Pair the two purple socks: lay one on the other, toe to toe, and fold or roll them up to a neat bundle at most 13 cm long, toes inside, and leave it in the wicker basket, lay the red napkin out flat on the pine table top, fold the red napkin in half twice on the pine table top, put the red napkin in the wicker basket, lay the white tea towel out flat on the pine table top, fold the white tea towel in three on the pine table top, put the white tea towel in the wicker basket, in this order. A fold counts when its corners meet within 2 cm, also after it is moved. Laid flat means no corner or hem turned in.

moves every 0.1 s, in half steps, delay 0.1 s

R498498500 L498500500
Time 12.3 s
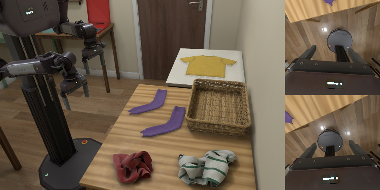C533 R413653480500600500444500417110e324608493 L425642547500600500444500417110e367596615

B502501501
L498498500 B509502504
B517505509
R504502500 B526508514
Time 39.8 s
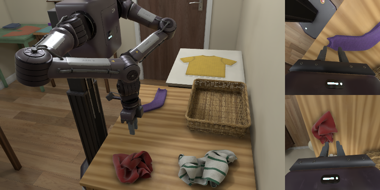C533 R481660431500600501531499595024e420565400 L472690523505600502595494531037e527595558

L500500504
hold
hold
L496518502502500496500
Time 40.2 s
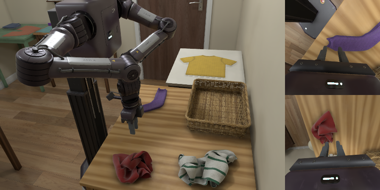C533 R481660432500600501531499595024e420565400 L472690523505600502595494531037e527595558

L494540501501500494503
L494550501501500494500
L494550501501500494500
L496542500
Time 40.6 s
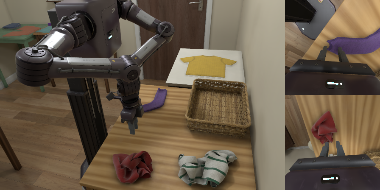C533 R481660432500600501531499595024e420565400 L471699523509600503595490531037e524600556

L498530502500500498503
L498518502
L500510502500500500489
L502510504
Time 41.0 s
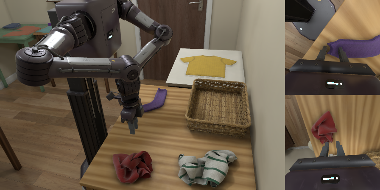C533 R481660432500600501531499595024e420565400 L471704523511599504594489531039e522603555

L507510505500500498480
L511510507
L515510508502500498470
L523508510
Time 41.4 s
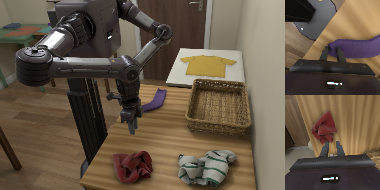C533 R481660432500600501531499595024e420565400 L471704523510599503595490531019e522603555

L515508506500500498488
L515508508
L511510507
hold
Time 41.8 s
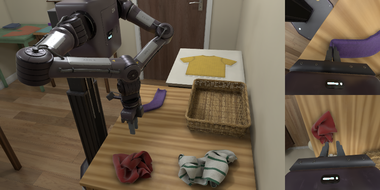C533 R481660432500600501531499595024e421565400 L474704524511599503595489530003e523601557

L507508505
L507504505
L507498505
L504492504
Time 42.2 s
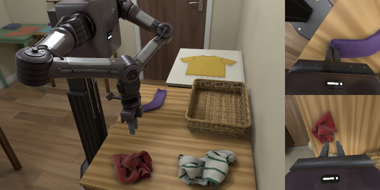C533 R481660432500600501531499595024e421565400 L475704524511599504595488530003e524601557

L500488502
L498488502
L498492502
L498496502
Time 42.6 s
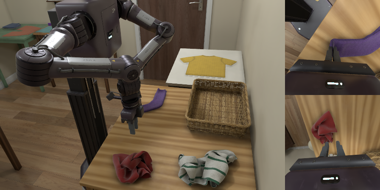C533 R481660432500600501531499595024e420565400 L475702524511599504594488531003e524600557

hold
hold
L507480509498490502500
L516462516496478504500
L525452524494472505500
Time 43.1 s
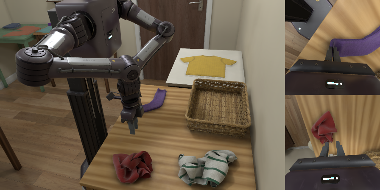C533 R481660432500600501531499595024e420565400 L476700525511599504594489534003e526599559

L529450529494468505500
L533452531496466504500
L536458532496466504500
L538466534494466505500
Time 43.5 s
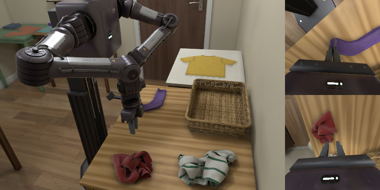C533 R481660432500600501531499595024e420565400 L483689530506600502583494555003e532592572

L540472536494466505500
L542480538494464505500
L542488538494464505500
L544498540494466505500
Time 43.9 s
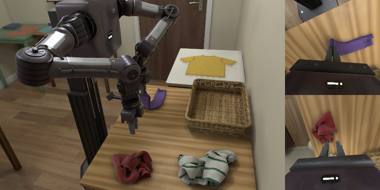C533 R481660432500600501531499595024e420565400 L492683538502600499566499575003e534585591

L542506540494466505500
L542514538494466505500
L542520538494466505500
L540530536496470504500e476494557
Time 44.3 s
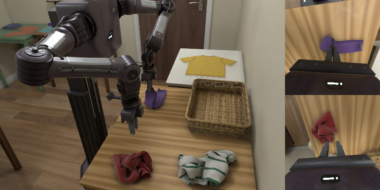C533 R481660432500600501531499595024e420565400 L502684546499600495544504590003e530582610

L538536534496476502500e478498539
L533540531498484502500e483504530
L529542527498492500500e488508515
L522540522
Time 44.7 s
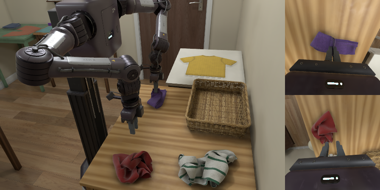C533 R481660432500600501531499595024e420565400 L510692553498600493527507596003e525581620

L516532516
L509522509
L505514506
hold
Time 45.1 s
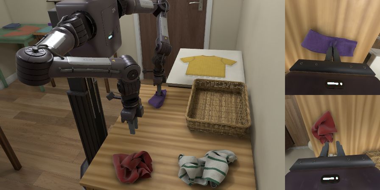C533 R481660432500600501531499595024e420565400 L514699557498600492526508596003e524583621

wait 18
L500500502
hold
hold
hold
L498498500500498500527
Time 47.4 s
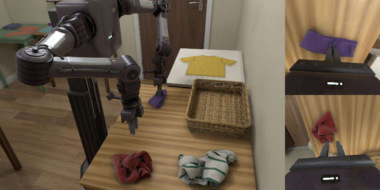C533 R481660432500600501531499595024e420565400 L515700557498600492526508596003e524583621

hold
hold
L498500502
hold
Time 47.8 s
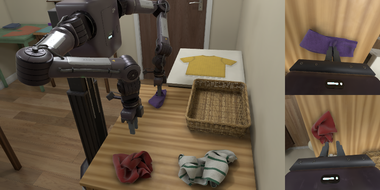C533 R481660432500600501531499595024e420565400 L515700557498600492525508596003e524583621

hold
hold
L501498508
L504496518
